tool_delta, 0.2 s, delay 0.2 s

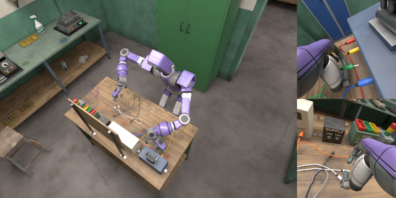R -419 1483 1068, 11 97 -21, -88 0 -48, 11, tips 17 28 106, 17 65 108, 7 44 74, -10 40 66. L -19 1577 567, -9 99 -12, -87 -2 50, 0, tips 15 -36 105, 20 -56 108, 7 -45 63, -11 -43 56. Base. Camera 2427, -6 81 58, 100 8 0

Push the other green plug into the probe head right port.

R500500500500500500499t500500500i500500500m500500500r500500500 L518502503500501500499t502492496i501511494m500500499r500500500 B500500500
